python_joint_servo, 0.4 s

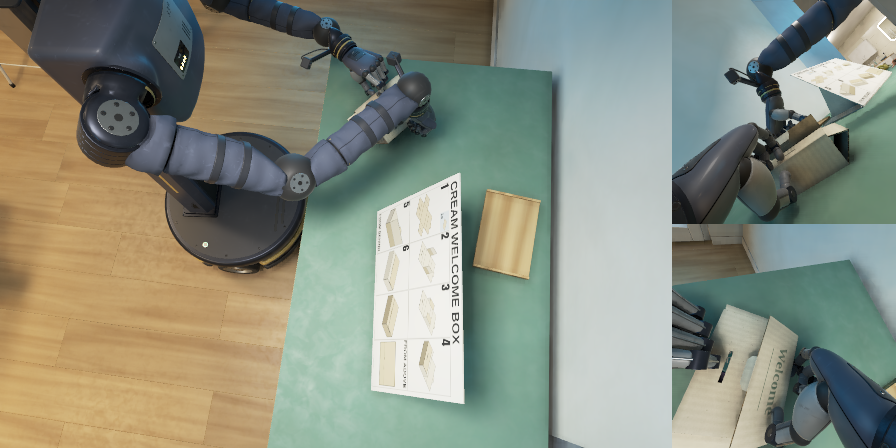R joints 55 3 -57 58 45 -82 17, 578 1 37, -42 -15 -89, 79 42 -44, 29, tips 18 16 107, 16 78 108, 6 43 74, -10 40 66, -22 39 60. L joints -2 22 -17 95 109 -27 -91, 517 92 34, 54 -53 -65, -47 46 -76, 7, tips 17 -32 105, 18 -64 107, 7 -44 66, -10 -42 59, -22 -41 53. Torso joints 690. Base. Camera 499 -581 1121, -7 28 -96, 100 5 -5
right.servo_j([0.967, 0.060, -0.990, 1.019, 0.792, -1.439, 0.293])
right.gripper.move(0.029)
right.move_thumb(0.018, 0.016, 0.107)
right.move_index(0.016, 0.078, 0.108)
right.move_middle(0.006, 0.043, 0.074)
right.move_ring(-0.010, 0.040, 0.066)
right.move_little(-0.022, 0.039, 0.060)
left.servo_j([-0.033, 0.381, -0.303, 1.653, 1.909, -0.463, -1.584])
left.gripper.move(0.007)
left.move_thumb(0.017, -0.032, 0.105)
left.move_index(0.018, -0.064, 0.107)
left.move_middle(0.007, -0.044, 0.066)
left.move_ring(-0.010, -0.042, 0.059)
left.move_little(-0.022, -0.041, 0.053)
torso.move(0.690)
base.move(0.000, 0.000, 0.000)

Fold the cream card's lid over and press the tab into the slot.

right.servo_j([0.967, 0.059, -0.991, 1.016, 0.792, -1.437, 0.290])
right.move_thumb(0.017, 0.016, 0.107)
right.move_index(0.016, 0.077, 0.108)
right.move_ring(-0.010, 0.040, 0.065)
right.move_little(-0.021, 0.039, 0.060)
left.servo_j([-0.030, 0.375, -0.303, 1.640, 1.910, -0.466, -1.593])
left.gripper.move(0.000)
left.move_thumb(0.018, -0.034, 0.105)
left.move_index(0.018, -0.060, 0.106)
left.move_ring(-0.011, -0.042, 0.059)
left.move_little(-0.021, -0.041, 0.053)
base.move(0.000, 0.000, -0.001)
